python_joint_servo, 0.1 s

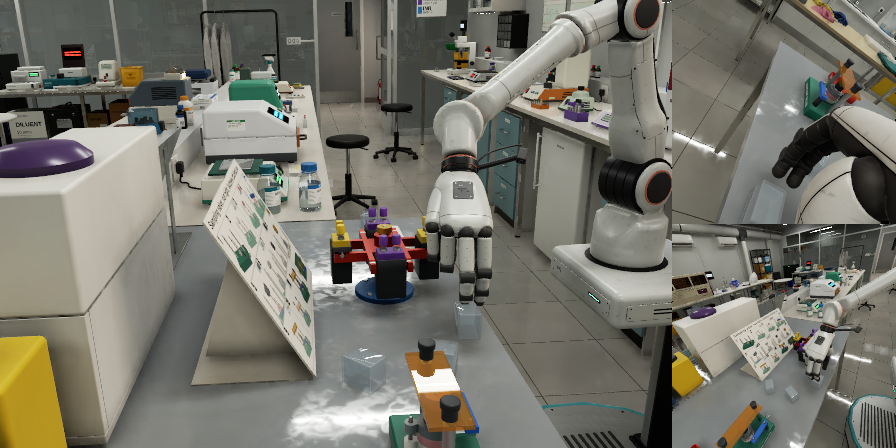R joints -15 7 115 31 55 -103, 507 257 938, -1 0 -100, 26 97 0, 58, tips 21 27 177, 34 106 178, 9 106 178, -14 57 94, -30 55 85. Torso joints 449. Base. Camera 839 1198 1374, -10 -94 -31, -99 11 -2
arm.servo_j([-0.270, 0.126, 2.009, 0.540, 0.961, -1.798])
arm.gripper.move(0.058)
arm.move_thumb(0.021, 0.027, 0.177)
arm.move_index(0.034, 0.106, 0.178)
arm.move_middle(0.009, 0.106, 0.178)
arm.move_ring(-0.014, 0.057, 0.094)
arm.move_little(-0.030, 0.055, 0.085)
torso.move(0.449)
base.move(0.000, 0.000, 0.000)

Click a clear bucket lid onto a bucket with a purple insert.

arm.servo_j([-0.273, 0.127, 2.003, 0.538, 0.963, -1.793])
arm.move_ring(-0.014, 0.057, 0.093)
arm.move_little(-0.030, 0.055, 0.084)
